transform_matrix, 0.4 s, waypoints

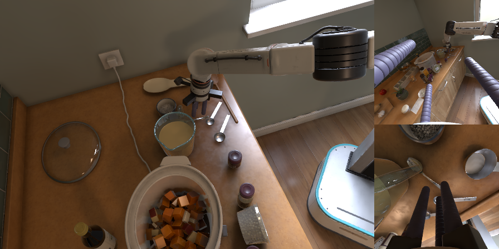R 366 -825 52, 10 -9 -99, -69 -72 0, 28. L 584 104 504, -12 -99 -7, -98 13 -11, 116. Camera 911 -486 923, -45 -33 -83, -48 87 -9
right matrix: 0.713 -0.694 0.097 0.366 -0.688 -0.720 -0.092 -0.825 0.133 -0.001 -0.991 0.052; gripper: 0.028
left matrix: -0.120 -0.985 -0.124 0.584 -0.056 0.132 -0.990 0.104 0.991 -0.112 -0.071 0.504; gripper: 0.116

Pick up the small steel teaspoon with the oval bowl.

right matrix: 0.711 -0.695 0.102 0.385 -0.688 -0.719 -0.098 -0.844 0.141 -0.001 -0.990 0.012
left matrix: -0.121 -0.985 -0.125 0.584 -0.054 0.132 -0.990 0.105 0.991 -0.113 -0.070 0.504
